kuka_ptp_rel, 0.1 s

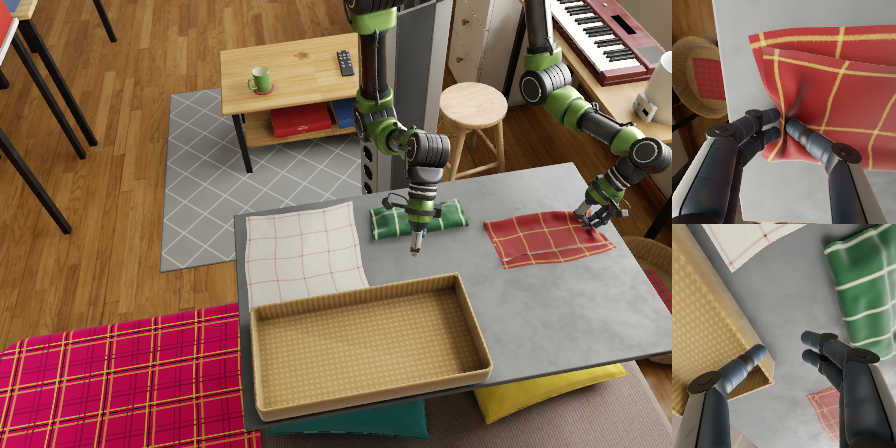R joints 10 -4 129 -19 -88 -155, 455 -333 124, 0 0 -100, -76 65 0, 38, tips 0 -29 146, 12 27 147, -12 27 147. L joints 0 19 80 40 -110 80, 569 143 17, 0 0 -100, -35 -94 0, 5, tips 0 11 145, 12 -13 147, -12 -10 147. Torso joints 606. Base. Camera 1044 -811 1115, -57 27 -78, 48 88 -5

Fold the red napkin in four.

R: GRIP(38.6)
L: PTP_REL {A1 -0.09, A2 -0.04, A3 0.06, A4 0.01, A5 0.04, A6 0.09}
L: GRIP(0.0)
L: SET_thumb({thumb_x 0.0, thumb_y -1.7, thumb_z 0.1})
L: SET_index({index_x 0.0, index_y 1.9, index_z -0.1})
L: SET_middle({middle_x 0.0, middle_y 1.3, middle_z 0.2})
